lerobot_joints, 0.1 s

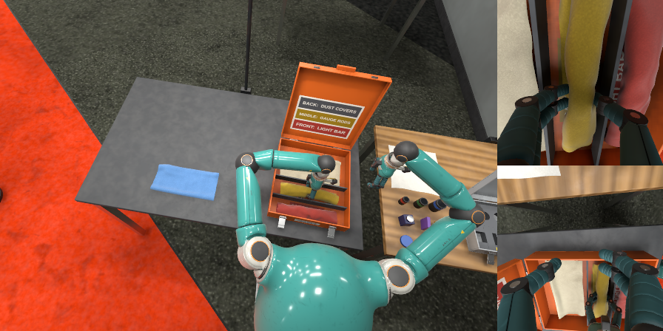R joints 129 77 -65 107 108 -105 -116, 489 -213 179, 8 -1 -100, -100 2 -8, 55, tips 0 -37 145, 12 36 147, -12 36 146. L joints 122 46 -71 106 -78 93 -94, 435 14 44, -8 -1 -100, -100 3 8, 28, tips 0 23 146, 12 -21 147, -12 -22 147. Torso joints 317. Base. Camera -45 277 1124, 46 3 -89, 15 -99 5
{"right_j1.pos": 128.7, "right_j2.pos": 77.4, "right_j3.pos": -64.5, "right_j4.pos": 106.8, "right_j5.pos": 108.0, "right_j6.pos": -104.9, "right_j7.pos": -116.4, "right_grip.pos": 44, "right_thumb_x.pos": 0.0, "right_thumb_y.pos": -36.9, "right_thumb_z.pos": 145.4, "right_index_x.pos": 11.5, "right_index_y.pos": 35.6, "right_index_z.pos": 146.5, "right_middle_x.pos": -11.5, "right_middle_y.pos": 35.7, "right_middle_z.pos": 146.4, "left_j1.pos": 122.0, "left_j2.pos": 46.3, "left_j3.pos": -71.2, "left_j4.pos": 106.5, "left_j5.pos": -78.0, "left_j6.pos": 93.3, "left_j7.pos": -93.9, "left_grip.pos": 22, "left_thumb_x.pos": 0.0, "left_thumb_y.pos": 23.5, "left_thumb_z.pos": 145.7, "left_index_x.pos": 11.5, "left_index_y.pos": -21.5, "left_index_z.pos": 146.9, "left_middle_x.pos": -11.5, "left_middle_y.pos": -22.2, "left_middle_z.pos": 146.8, "t1.pos": 316.6, "forward.pos": 0.0, "left.pos": 0.0, "turn_left.pos": 0.0}

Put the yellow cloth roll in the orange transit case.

{"right_j1.pos": 128.6, "right_j2.pos": 77.4, "right_j3.pos": -64.5, "right_j4.pos": 106.9, "right_j5.pos": 108.0, "right_j6.pos": -104.9, "right_j7.pos": -116.4, "right_grip.pos": 44, "right_thumb_x.pos": 0.0, "right_thumb_y.pos": -37.3, "right_thumb_z.pos": 145.4, "right_index_x.pos": 11.5, "right_index_y.pos": 35.6, "right_index_z.pos": 146.4, "right_middle_x.pos": -11.5, "right_middle_y.pos": 35.8, "right_middle_z.pos": 146.3, "left_j1.pos": 121.8, "left_j2.pos": 46.2, "left_j3.pos": -71.3, "left_j4.pos": 106.5, "left_j5.pos": -78.2, "left_j6.pos": 93.2, "left_j7.pos": -94.0, "left_grip.pos": 11, "left_thumb_x.pos": 0.0, "left_thumb_y.pos": -8.2, "left_thumb_z.pos": 130.7, "left_index_x.pos": 11.5, "left_index_y.pos": 3.3, "left_index_z.pos": 136.9, "left_middle_x.pos": -11.5, "left_middle_y.pos": 2.5, "left_middle_z.pos": 137.1, "t1.pos": 316.6, "forward.pos": 0.1, "left.pos": -0.1, "turn_left.pos": 0.0}
